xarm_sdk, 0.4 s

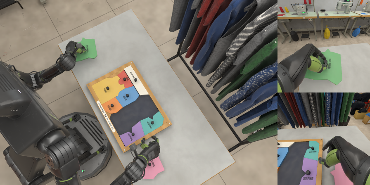R 361 -385 96, 30 56 -77, 88 -48 0, 17, tips 15 24 124, 15 69 125, 6 43 74, -10 40 66, -21 39 59. L 433 246 92, 60 -3 -80, -6 -100 -1, 5, tips 14 -31 125, 16 -58 126, 6 -45 65, -10 -42 58, -22 -41 53. Base. Camera 212 -477 1336, 21 24 -95, 74 -67 0
right.set_servo_cartesian([361.0, -385.1, 96.3, -179.8, -39.5, 61.1])
right.set_gripper_position(153)
right.move_thumb(15.1, 24.1, 124.2)
right.move_index(15.3, 69.5, 125.3)
right.move_middle(6.3, 43.3, 74.2)
right.move_ring(-10.2, 40.3, 65.6)
right.move_little(-21.2, 39.5, 59.2)
left.set_servo_cartesian([432.7, 245.9, 92.3, -179.5, -36.8, -3.6])
left.set_gripper_position(43)
left.move_thumb(14.4, -31.4, 124.8)
left.move_index(15.8, -57.7, 125.8)
left.move_middle(6.4, -44.7, 65.1)
left.move_ring(-10.3, -41.9, 58.4)
left.move_little(-21.6, -41.3, 52.8)
base.move(0.0, 0.0, 0.0)

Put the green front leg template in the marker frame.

right.set_servo_cartesian([370.7, -405.9, 101.5, -179.7, -39.7, 44.0])
right.set_gripper_position(150)
right.move_thumb(15.2, 24.0, 124.2)
right.move_index(15.2, 69.7, 125.3)
right.move_middle(6.2, 42.9, 73.8)
right.move_ring(-10.3, 40.5, 65.3)
right.move_little(-20.9, 39.5, 59.3)
left.set_servo_cartesian([426.9, 194.8, 92.3, -179.9, -36.8, -21.7])
left.set_gripper_position(0)
left.move_thumb(16.7, -39.3, 122.9)
left.move_index(16.8, -50.0, 123.4)
left.move_middle(6.3, -44.6, 64.9)
left.move_ring(-10.5, -42.1, 58.3)
left.move_little(-21.2, -41.3, 52.7)
base.move(0.0, -0.2, 0.0)
